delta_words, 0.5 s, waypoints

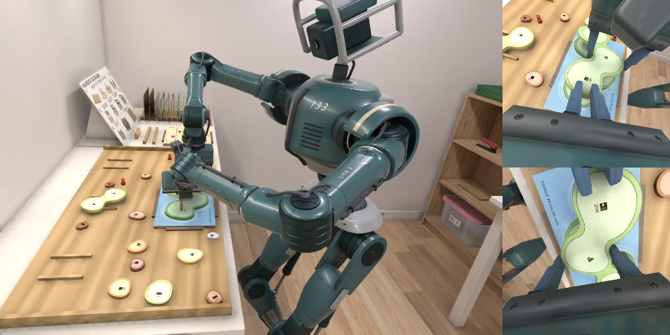R -133 490 915, 2 100 0, -99 2 -15, 75. L -150 463 816, -19 66 72, 97 1 25, 14. Base. Camera 574, 4 42 91, 100 -9 0

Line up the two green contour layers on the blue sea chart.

R up 1 tipleft 1 close 11 L right 1 down 12 tipaway 0 B500500500
